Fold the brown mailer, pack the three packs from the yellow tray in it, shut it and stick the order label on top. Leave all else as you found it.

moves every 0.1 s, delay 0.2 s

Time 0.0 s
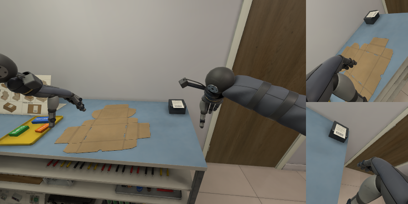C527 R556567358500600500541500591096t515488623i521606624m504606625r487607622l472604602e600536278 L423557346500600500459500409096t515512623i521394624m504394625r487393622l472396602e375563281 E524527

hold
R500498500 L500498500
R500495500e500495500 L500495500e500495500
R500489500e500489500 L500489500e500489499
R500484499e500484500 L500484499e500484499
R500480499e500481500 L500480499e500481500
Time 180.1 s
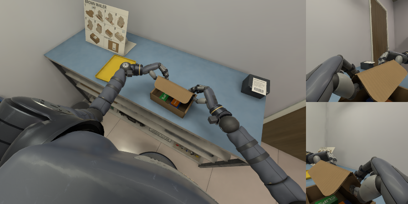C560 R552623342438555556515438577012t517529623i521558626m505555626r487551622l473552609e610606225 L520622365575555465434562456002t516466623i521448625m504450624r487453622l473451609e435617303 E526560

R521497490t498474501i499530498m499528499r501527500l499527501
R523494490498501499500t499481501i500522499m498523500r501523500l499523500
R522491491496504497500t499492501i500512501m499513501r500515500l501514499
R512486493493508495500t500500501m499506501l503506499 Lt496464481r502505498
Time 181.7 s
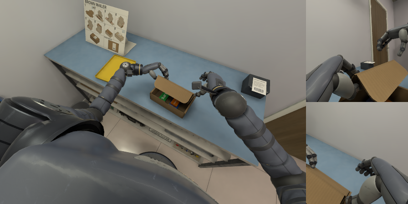C560 R553604338485591538542471586070t515505625i521589625m504589625r487590622l472592608e606603247 L519622365575555465434562457002t516467623i521448625m505450624r487454622l473451609e435617303 E526560

R451519516491509494500
R459515513492507495500 Lt496464482i498523488m501517489
R469511510494505496500
R483506506497503498500
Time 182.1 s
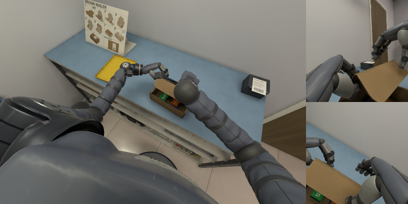C560 R533612344498597526551479583070t515505625i521589625m504589625r487590622l472592608e584605267 L520622365575555465434562457002t516467623i521448625m505450624r487454622l473451609e435617303 E526560

Lm502517488
hold
hold
R500501501
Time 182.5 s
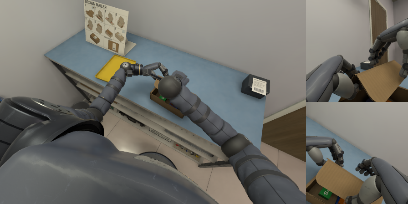C560 R527614346502598522554481582070t515505625i521589625m504589625r487590622l472592608e574604273 L520622365575555464434562457002t515467623i521449625m504451624r488454622l473451609e435617303 E526560

hold
R500504501501501499500t500507500i500492500m500492500r500492500l500490501
R500510502503504498500t500511500i500488500m500488500r500489500l500486501
R499513503502504498500i500488500m500488500r500489500l500487500e498502499
R500512503t500510500i500488500m500488500r500488500l500490500e500501500
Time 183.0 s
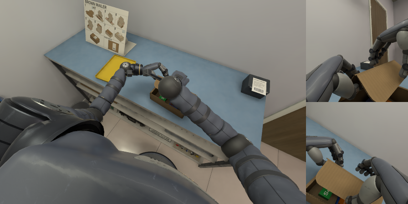C560 R527614346502597523554480582068t515505625i521588625m504588625r487589622l472589609e574604273 L519622365575555464434562457002t515467623i521449625m504451623r488454622l473451609e435617303 E526560

R501509503499501501500t500509500i500488500m500495500r500488500e501501499
R502508502t500499500i500500499m500500499r500494500l500498500
R502508502498500501500t500503499i500500499m500501499 Lt497461480i498520489
R502508502t500508498i500498499m500498499r500498499l500500499
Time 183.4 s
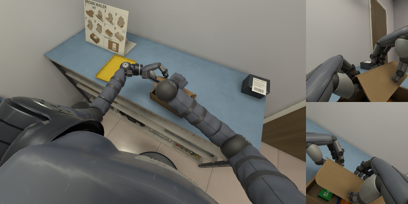C560 R527618347504597524557478579042t515517625i521573626m504575625r487574622l473574609e574605272 L519622365575556464434561457002t515468624i521450624m504452623r487454622l473451609e435617303 E526560

R502506502i500494500m500494500r500499500l500495500
R502504502499500501500t500507499i500493500
R502503502t500503500r500499500
R502502501r500498499
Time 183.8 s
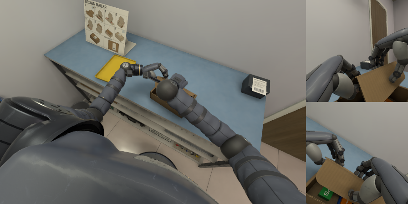C560 R527620348504597523557479580038t515521624i521573625m504574624r487572622l473573609e574605272 L519622365575556464434561457002t514468624i521451624m504452623r487453622l473451609e435617303 E526560

R502501501t500503500i500497500
R502500502r500499500
R502500502m500499500
Rt500506499i500496499m500497500l500498500
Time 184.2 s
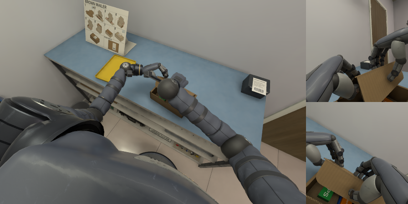C560 R528619349503597523557479580035t515521624i521570625m504572625r487571621l473569609e574604272 L519622365575556464434561457002t514468624i521450624m504452623r487453622l473451609e435617303 E526560

Rl500497500 Lt495468485i498516492m502515490r501505497
Rt500507499r500499500 L500501500500500500500t493473489i499513494m502513491r501504498
R500503499501500499500 L499502499502500499500
R498506497504500497500i500497500m500497500l500499500 L498504497504500497500i497512494
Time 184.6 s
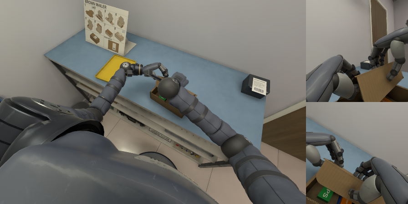C560 R528619349503597523557480580032t515522624i521569625m504570625r487570622l473567609e574604273 L519622365575556464434561456002t514468624i521450624m504452623r487453622l473451609e435617303 E526560

R496510494508500494500 L496507495508500495500t495467485i495512494m502513491
R495514491511500492500i500497500r500499500l500499500 L495509492511500492500t497463482i495514493m502514491r501504498
R494517490512500491500t500506499l500499500 L494512492513500491500t499460479i496517491m502515490r501505497
R494519491513500490500 L494513492514500490500i497518490
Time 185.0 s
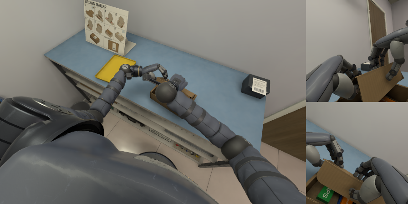C560 R527621348507595529556472578030t515523624i521567625m504569625r487569621l473566609e574606271 L519623364578554468437567460003t513469624i523451624m504452622r488454621l473451609e436618301 E526560

R494520491514500490500e499506492 L495513493514500490500t499461480i500519489
R495520492514500490500m500497499 L496513494514501491500i499519490
R496518494511500492500 L497512495512501492500t498464483i499516492m501514490
R498514496508500494500t500504500 L498509496509500494500t499460479i499518490m501515489
